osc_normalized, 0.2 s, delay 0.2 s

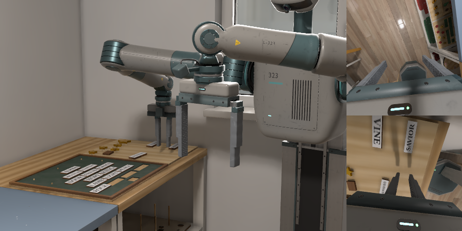R -37 -654 53, 1 1 -100, -26 96 1, 33. L 709 92 272, 0 0 -100, 0 -100 0, 128. Camera 1659 752 572, -77 -61 -18, -62 78 0

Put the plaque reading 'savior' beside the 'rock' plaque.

[-0.178, -0.042, -0.025, 0.000, 0.000, 0.000, 0.48, 0.000, 0.000, 0.000, 0.000, 0.000, 0.000, -1.00]
